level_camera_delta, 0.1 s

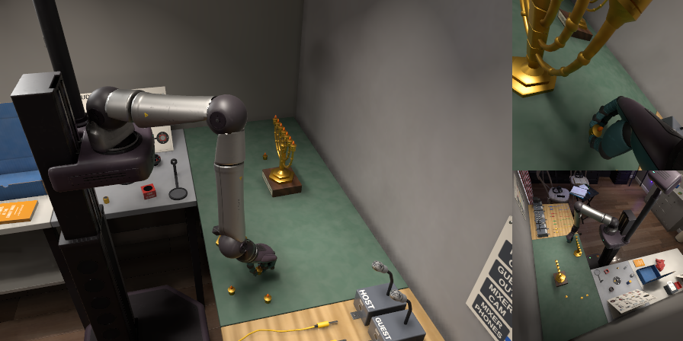R 13 986 845, 0 100 0, 72 0 69, 11, tips 15 32 124, 25 57 125, 6 59 125, -10 40 59, -21 39 54. Base. Camera 1024, 0 58 82, 100 0 0

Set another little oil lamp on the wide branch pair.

R501486500500500500489t501513496i498493498m499493497r500500499l500501498
